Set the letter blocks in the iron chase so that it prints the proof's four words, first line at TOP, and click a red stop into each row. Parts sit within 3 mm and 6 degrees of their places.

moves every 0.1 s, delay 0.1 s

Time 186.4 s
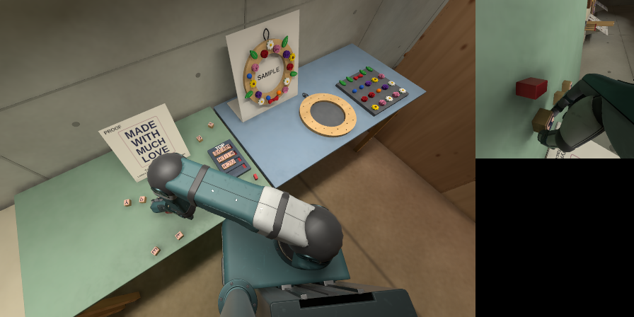C561 R409729325470566569409500459014t515526624i515566626m506543574e462603299

Rt502511497i502488496m500500497
R500500501498501500500t502513496i502487496
R498500502488507496500t502514496i502487496m500500497
R497499503478514493500m500500497
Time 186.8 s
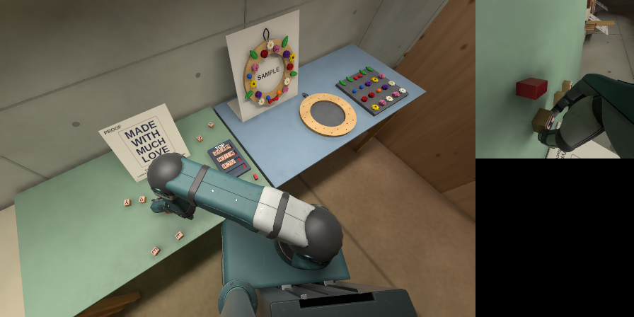C561 R409729325470566568409500459012t515527624i515565625m506543572e462603299

R498498503474519494500t502513497m500500497
R498498503475521496500m500500497
R497499504476523496500
R498499504477524497500m500500497
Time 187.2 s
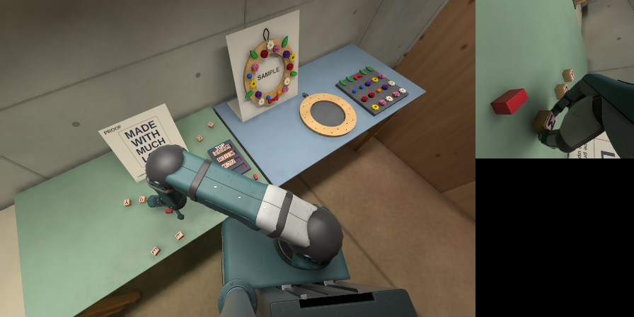C561 R409729325491589545401498485012t514527624i515564625m507543568e463596300

R499499503479524500500
R499500503482524503500t502514497m500500497
R500500504483524504500
R501501503484523504500
